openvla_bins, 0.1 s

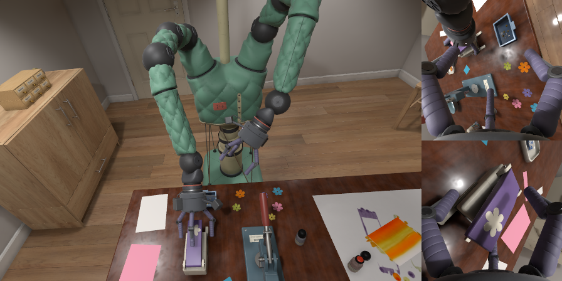R -48 309 689, 7 99 -14, -7 -13 -99, 102. L 70 76 743, -55 79 27, -6 -35 93, 102. Camera 732, -10 -74 -66

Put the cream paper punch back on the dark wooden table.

127 118 126 128 128 128 255 128 128 128 128 128 128 255
